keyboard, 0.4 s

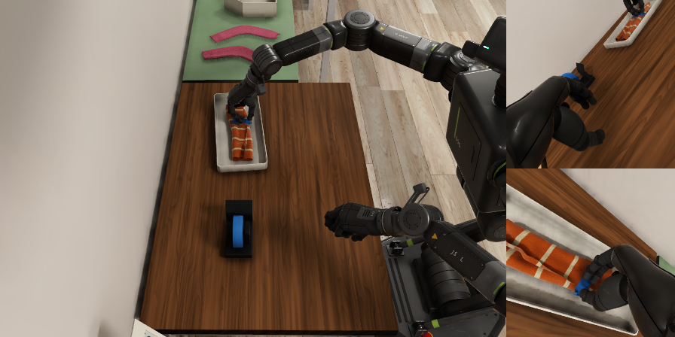R -39 1042 1178, 18 98 -1, -98 18 6, 13, tips 15 33 125, 24 61 125, 6 61 125, -10 40 66, -21 39 59. L 209 975 689, -23 96 14, 85 27 -46, 43, tips 15 -18 124, 24 -75 125, 6 -76 125, -10 -40 66, -22 -39 59. Base. Camera 1078, -1 74 68, 100 1 0

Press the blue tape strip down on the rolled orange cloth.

R> f2
